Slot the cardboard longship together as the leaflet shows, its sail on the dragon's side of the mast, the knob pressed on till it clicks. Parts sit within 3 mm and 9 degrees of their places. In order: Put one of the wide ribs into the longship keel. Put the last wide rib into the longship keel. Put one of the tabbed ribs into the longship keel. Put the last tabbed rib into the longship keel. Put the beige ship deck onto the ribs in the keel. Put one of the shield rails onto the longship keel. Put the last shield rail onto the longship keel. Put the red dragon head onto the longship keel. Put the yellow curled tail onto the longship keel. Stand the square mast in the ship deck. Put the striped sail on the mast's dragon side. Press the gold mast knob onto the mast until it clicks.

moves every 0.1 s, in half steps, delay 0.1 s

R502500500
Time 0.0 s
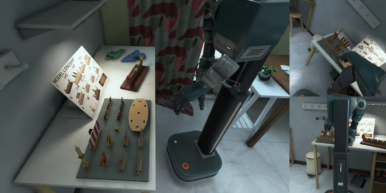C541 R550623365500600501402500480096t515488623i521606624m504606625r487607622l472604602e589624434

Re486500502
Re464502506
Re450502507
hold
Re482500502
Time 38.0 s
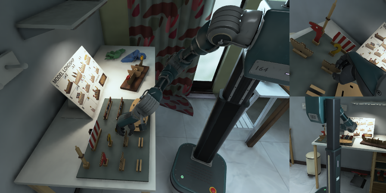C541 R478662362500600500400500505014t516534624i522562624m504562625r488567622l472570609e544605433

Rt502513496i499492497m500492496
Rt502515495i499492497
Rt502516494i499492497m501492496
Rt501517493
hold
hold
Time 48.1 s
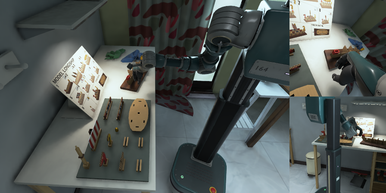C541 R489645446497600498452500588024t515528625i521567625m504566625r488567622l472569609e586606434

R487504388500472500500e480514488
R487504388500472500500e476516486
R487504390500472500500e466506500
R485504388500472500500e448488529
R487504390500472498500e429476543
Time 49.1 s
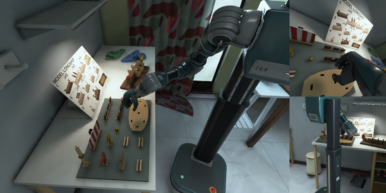C541 R483648390499600499416500554024t515528625i521567625m504566625r488567622l472569609e566609434

R487504388500472500500e441520455
R489504388500472500500e441520451
R489504390500472500500e441518447
R489506390500472500500e443516445
R487506390500472500500
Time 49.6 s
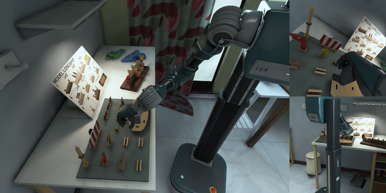C541 R479649361499600500405499531024t515528625i521567625m504566625r488567622l472569609e551615422

R489508394500472500500
R491512402500474500500
R493518422500480500500
R497520446500486500500
R500514474
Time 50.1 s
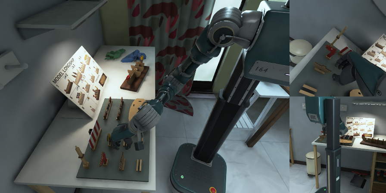C541 R476652336500600501400500509024t515528625i521567625m504566625r488567622l472569609e540618407

R502504492498498500500
hold
R502498502
hold
hold
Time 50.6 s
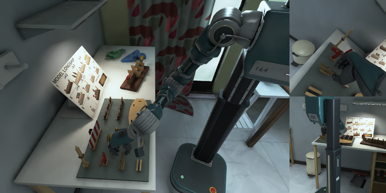C541 R476654332500600500400500506024t515528625i521567625m504566625r488567622l472569609e539618405

hold
hold
hold
R504500504
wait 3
R504514502
R508530502
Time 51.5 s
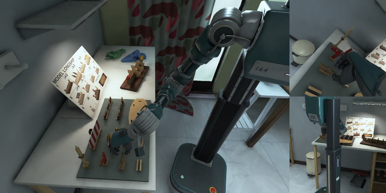C541 R476655333500600500400500506024t515528625i521567625m504566625r488567622l472569609e539618405

R508536502e506498508
R506530500e502498506
R502516502e500498504
R502506500e502500502
Re500500502
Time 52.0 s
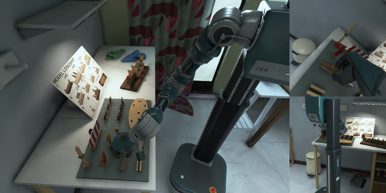C541 R477662333500600500400500506024t515528625i521567625m504566625r488567622l472569609e541618406

hold
Rt501507500i500496500m500496501
Rt501514498i501492498m500492497
Rt502514497i501492498m500492497
Rt502515496i500492497m500492496
Rt502514496i499492497m500492496
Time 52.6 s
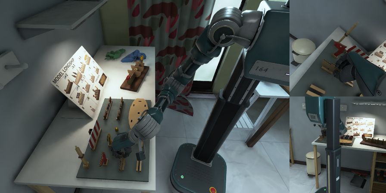C541 R477662333500600500400500506004t517540623i522559624m504559623r488567622l472569609e541619406

Rt502514495i499492497
Rt502517493
hold
Rm501493496
Ri500492497
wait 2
R502474506500502500500
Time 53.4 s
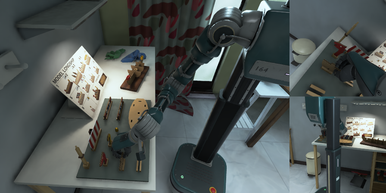C541 R477662333500600500400500506001t517542623i522558623m504558622r488567622l472569609e541619406

R504452516500506500500
R503442546500516500500
R505448578500528502500
R507458600500534502500
R509468608500536502500e533490550
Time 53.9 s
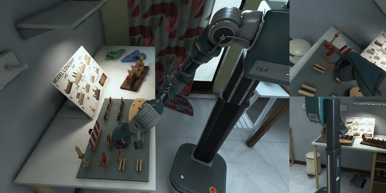C541 R477652342499600500401500516001t517542623i523558623m504557622r488567622l472569609e542618410

R509474612500536500500e535488550
R507476612500536500500e537488546
R507478610502536500500e542488540
R507478610502536502500e540488536
R507480610502538502500e540488532
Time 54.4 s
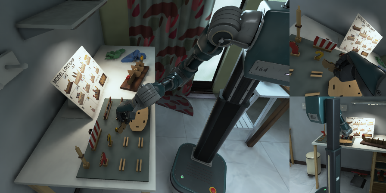C541 R478644370499600499411499546001t517542623i523558623m504557622r488567622l472569609e552615422

R509480610502538500500e538488530
R507480610500536500500e536488526
R507478610500536502500e534488524
R507478610502536502500e530488520
R507478608502536502500e524488518
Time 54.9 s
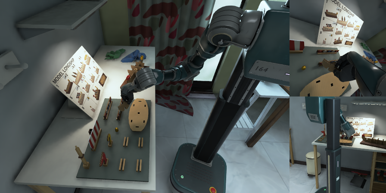C541 R480639398498600500431499572001t517542623i523558623m504557622r488567622l472569609e563612430

R507480608502536500500e520490516
R507480608502536500500e514490514
R507478608502536500500e510490514
R507478608502536502500e506490514
R507478608500536502500e500488514
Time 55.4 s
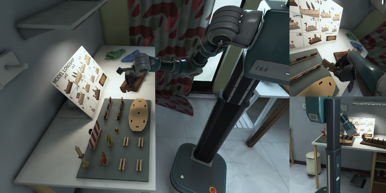C541 R481634427497600501457498590001t517542623i523558623m504557622r488567622l472569609e568609434

R507478608500536502500e494488516
R507478608502536500500e488488516
R507484608502536500500e484488516
R507496608502536502500e484488514
R505512604502536502500e482490510
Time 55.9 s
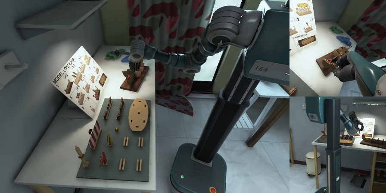C541 R483629455497600502488498599001t517542623i523558623m504557622r488567622l472569609e567606438

R505538586502534502500
R503560564502532500500
R504564534502524500500
R502552512502516502500
R502532500
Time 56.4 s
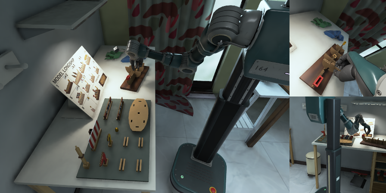C541 R483639476497600503517498599001t517542623i523558623m504557622r488567622l472569609e563606437

hold
hold
hold
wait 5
R500498494
hold
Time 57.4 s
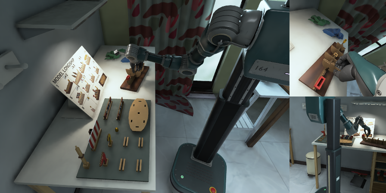C541 R484643476496600504520497598001t517542623i523558623m504557622r488567622l472569609e563608435

hold
hold
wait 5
R500504498496504502500
R502508498492506504500
R502512498
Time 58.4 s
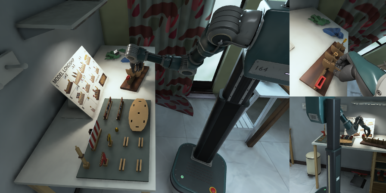C541 R483644476495600502521499598001t517542623i523558623m504557622r488567622l472569609e563608435

R502514498498502500500
R502520498
R500528498
R502534498
R502536498e500504496
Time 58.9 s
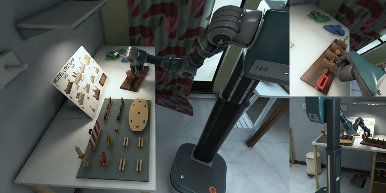C541 R483649476495600500523501597001t517542623i523558623m504557622r488567622l472569609e562609433

R502530496e500502498
R502524498
hold
R502504498
hold
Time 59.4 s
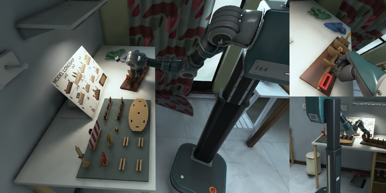C541 R483655476495600500522501597001t517542623i523558623m504557622r488567622l472569609e563610432

hold
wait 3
Rt501508497i500496499m500497499
R500498498t499500500i500499500m500499500
R500496498t500499500i500501500m500501500r500501500l500501500
R500494498t500499500i500502500m500502500r500502500l500502500
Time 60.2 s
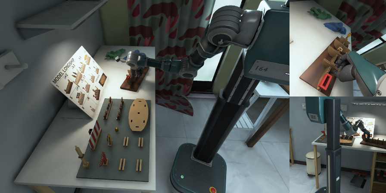C541 R484655476495600500522501597003t517540623i523559624m504558622r488567622l472569609e563610432

R500492496t500499500i500503500m500502500r500503500l500503500
R502488496t500498500i500503500m500503500r500504500l500504500
R502474498t499486500i500510501m500510501r500508500l500508500
R504458496500498500500t498480501i499516502m500515503r500511500l500511500
R506448484500488500500t498477501i499520502m500516503r500515500l500515500
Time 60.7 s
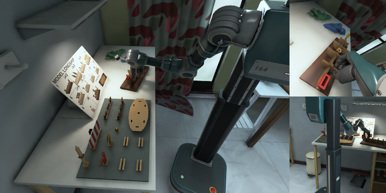C541 R484651476495600500522501597020t517532624i523567624m504566623r487575622l472576609e563610433

R514452468500476500500t499479501i499520501m500517502r500515500l500516498
R523468452502468500500t500480500i499519500m500518501r500516499l500515495
R527486442502462500500t500481500i499515500m500520500r500518499l501510495
R527500440500460500500t500484499i500515498m500521499r500512500l501507496e560494501
R525506440500460500500t500486498m500514499l500506497e560492503
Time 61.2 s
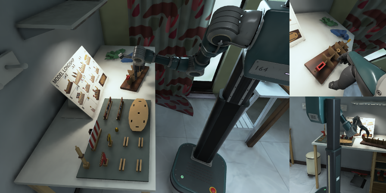C541 R488643466495600500498500600084t515498625i521598626m504596626r487601621l473596606e573609434

R525510440500462498500r500504500l499506497
R525510440502462498500i500502500l498506497
R523510440502460500500l499505497e554480505
R521510438500460500500e550462527
R519512438500460500500e537446546
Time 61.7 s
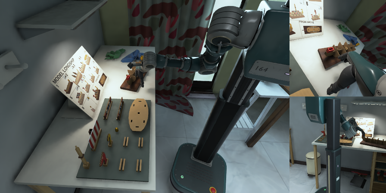C541 R494646451496600499463499593096t515488623i521605625m504606625r487607622l473602603e588606434

R515512438500462500500e523442550
R511512436500462500500e513448544
R507512434500460500500e506460532
R505512434500460498500
R501510434500460498500
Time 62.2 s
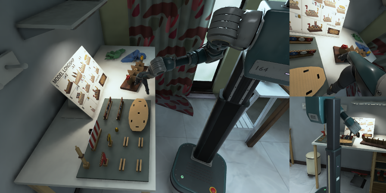C541 R497649435497600499434499575096t515488623i521604625m504606625r487607622l473601604e594594444

R497510434500460500500
R495512434500460500500
R493512436502462500500e478492516
R489512436502462500500
R487512436500460500500
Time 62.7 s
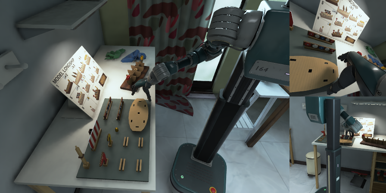C541 R496652419498600499412499547096t515488623i521604625m504606625r487607622l473601604e592591447

R489514436500460500500
R489516438500460500500
R489518440500462500500
R491524448500468500500
R493526456500476500500
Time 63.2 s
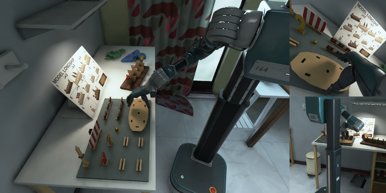C541 R493657404499600499401499514096t515488623i521604625m504606625r487607622l473601604e583591450

R496518474500486500500
R498506490500494500500
R502500498
hold
hold
hold
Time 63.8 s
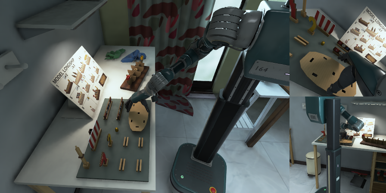C541 R492660400499600499400499505096t515488623i521604625m504606625r487607622l473601604e579592450

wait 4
Rt500499500i500504499m500501500
Rt500493497i500511495m500505498r500502499l499504498
Rt498485492i500516491m500514492r500509495l499506497
Rt500481488i500519486m500516489r500515490l498514490
Rt502484487i500515487m500515488r500517488l497519484
Rt501490491r501511492l498515487
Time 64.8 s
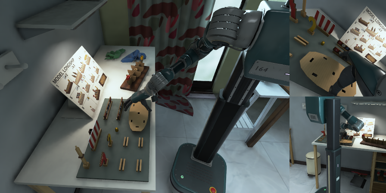C541 R492660400499600499400500506096t514473615i521620616m504619618r487616617l472608600e579592450

Rt500496495i500504496m500507494r500508494
Rt498499498r500505495l499505494
Rt499500500m500501500r500502498l500501498
R502510496t500505505i500494505m500493506r500493506l502494506e494500500
R506528496502500500500t501511509i500489510m500488510r500488510l502491509
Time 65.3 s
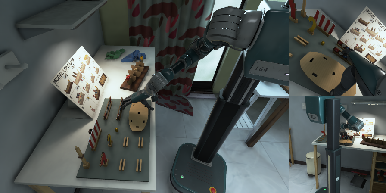C541 R492660400499600499400500506096t515464607i522629607m504630609r488630605l469624585e579592450

R506538496t500512509i500489509m500492506r500495504l502493507
R504538496i500495504m500495504r500495503l501499502
R502524496500500498500t500498499i500497502m500498502l500499502
R502512498t500497498
Rt500499499
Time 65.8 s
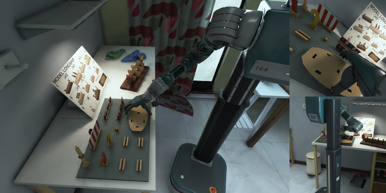C541 R493668399500600500400500506096t515476616i521618617m504618618r488619614l472616593e580595448

Rt500503502
Rt499501500i500497502m500498502r499498502
Rt489504502i500496503m500493503r499492503
Rt489512505i500496503m500492503r500492503
Rt492515506i500494503m500492502r500492503
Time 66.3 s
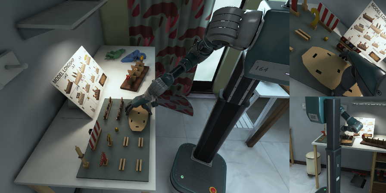C541 R493668399501600500400501506096t508477617i521614620m504613621r487613617l472613596e579595448

Rt490515504i500491503m500493502r500494503
Rt491514503i500491503m500492502r500494502
Rt492518503i500491503r500493502
Rt495518504i500491503
Rt497519505
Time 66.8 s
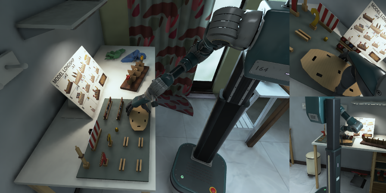C541 R493668399501600500400501506096t495484618i522607623m504609623r487609619l472613596e579595448

Rt500519505i500492502
Rt502519506
hold
hold
R502476506500502500500
R504452520500504500500
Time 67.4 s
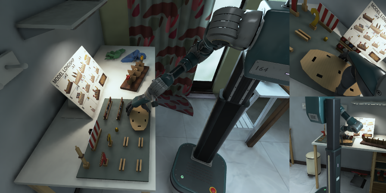C541 R493668399501600500400501506096t494484618i522606623m504608623r487608619l472613596e579595448

R509438548500506500500
R513442574500508500500e526428542
R517452590500508500500
R511472562500506500500
R504490524
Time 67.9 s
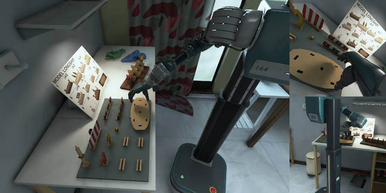C541 R495654416501600500401501512083t495503623i522599625m504603624r487603621l472613596e585581456

hold
R500500496t507496501i500501501m500499501r500499501l500495504
R502498484500496500500t519484499i499504500m500504501r501504501l500492506
R502500466500492500500t516478496i499512496m500510498r500511497l500498501
R501508448500488502500t511478493i500516492m500513494r500514493l501505496
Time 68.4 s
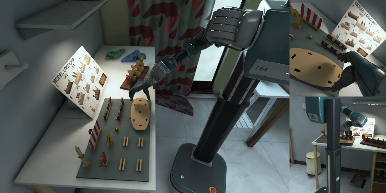C541 R496654415501600499401501511095t508494624i521602625m504605625r487605621l472608600e586578457

R501518440502484502500t503481490i500516490m500513491r500514491l500511491
R501526450502486500500t500484488i500518487m500516488r501514490l498514487
R500530466500490500500t500488489i500512490m500511491r500514489
R500524484500494500500t501493493i500509493m500510493r500508493
Rr500505496l499504495
